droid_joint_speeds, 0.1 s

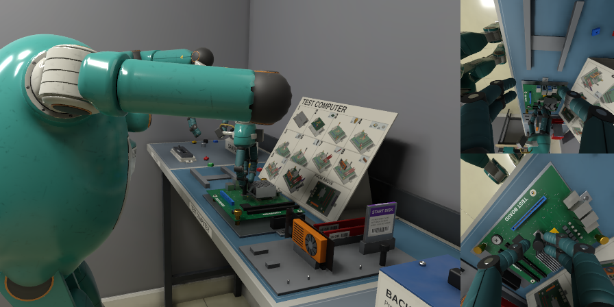R joints 87 45 -70 106 -94 90 -151, 424 -75 928, 1 -1 -100, 65 76 0, 21, tips 0 -20 146, 12 18 147, -12 19 147. L joints 80 76 -58 117 -72 74 58, 407 166 1013, 0 -38 -93, 100 0 0, 68, tips 0 43 145, 12 -42 147, -12 -42 147. Torso joints 475. Base. Camera 45 -966 1223, 35 91 -23, 94 -35 2

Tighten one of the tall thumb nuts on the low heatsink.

[0.00, 0.01, 0.00, 0.02, 0.00, -0.01, -0.23, 0.83, 0.000, 0.000, 0.000, 0.000, 0.000, 0.000, 0.000, 0.000, 0.000, 0.00, 0.00, 0.00, 0.00, 0.00, 0.00, 0.00, 0.46, 0.000, 0.000, 0.000, 0.000, 0.000, 0.000, 0.000, 0.000, 0.000, 0.000, 0.000, 0.000, 0.00]
